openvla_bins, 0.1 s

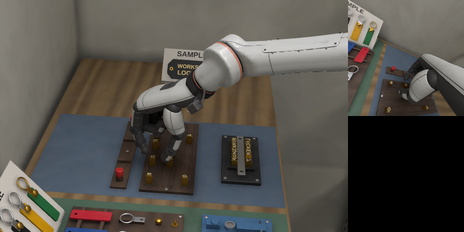R -42 77 1297, -8 84 53, -89 -30 34, 16, tips 22 40 176, 22 93 177, 9 62 102, -14 57 91, -30 56 82. Base. Camera 799, 3 -86 -51

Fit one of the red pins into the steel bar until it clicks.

120 129 126 128 119 123 41 128 128 128 128 128 128 128 128 127 128 128 128 128 128 128 128 128 128
